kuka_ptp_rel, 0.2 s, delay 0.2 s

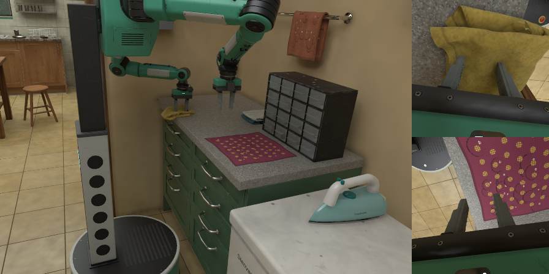R joints 91 51 -124 125 -111 63 -7, 414 -234 1100, 0 0 -100, 100 -7 0, 40. L joints -1 34 -28 109 31 -92 -57, 387 272 930, -5 0 -100, -100 2 5, 50. Torso joints 934. Base. Camera -186 -1394 1485, 38 85 -38, 92 -39 5

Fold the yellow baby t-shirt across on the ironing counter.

R: PTP_REL {A1 0.01, A2 0.06, A3 -0.02, A4 0.06, A5 -0.05, A6 0.00, A7 0.01}
L: PTP_REL {A1 -2.35, A2 1.34, A3 1.20, A4 5.40, A5 -2.77, A6 1.29, A7 3.20}
L: GRIP(50.0)
